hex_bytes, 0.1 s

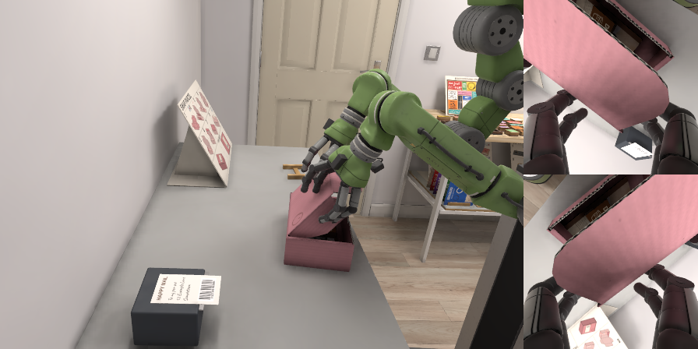R 170 389 924, -45 88 -13, -53 -38 -76, 72, tips 18 -43 147, 18 45 146, -18 44 147, -18 -44 146. L 152 389 753, -42 88 21, 38 38 -84, 71, tips 18 43 146, 18 -45 146, -18 -44 147, -18 43 147. Base. Camera 543, 2 40 92, 100 -6 0

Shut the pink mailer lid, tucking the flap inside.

83B7CB83275E7B87B475C80C8017F380080080080080080080080080084883C82A87B7C883E73A800800800800800800800800800800800800800800800
